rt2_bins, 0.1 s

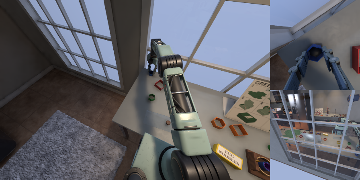R 670 303 45, 6 -2 -100, -30 -95 0, 40. Base. Camera -15 165 710, 52 24 -82, 41 -91 0

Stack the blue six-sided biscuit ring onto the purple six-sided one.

0 128 128 135 128 128 126 198 128 128 128
